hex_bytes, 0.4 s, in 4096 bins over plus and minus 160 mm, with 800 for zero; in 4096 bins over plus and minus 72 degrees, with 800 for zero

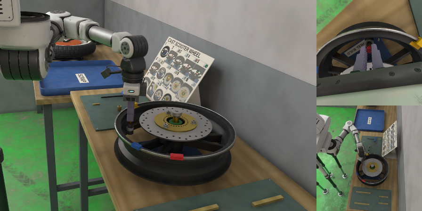R -54 423 871, 0 100 0, -3 0 100, 12. Base. Camera 541, 3 40 92, 100 -8 0

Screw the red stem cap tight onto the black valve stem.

8048038037FC7F8A9FC16800800800
